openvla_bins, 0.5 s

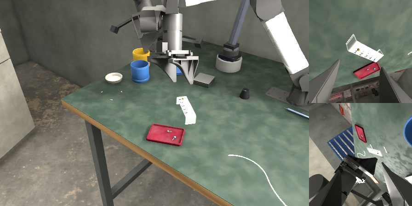R -41 -203 891, 25 87 -42, 21 38 90, 75. L 89 -74 830, 0 98 19, 59 15 -79, 75. Camera 518, -1 -81 -58

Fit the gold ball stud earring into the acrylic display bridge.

130 126 132 131 125 124 255 140 112 113 128 129 126 255
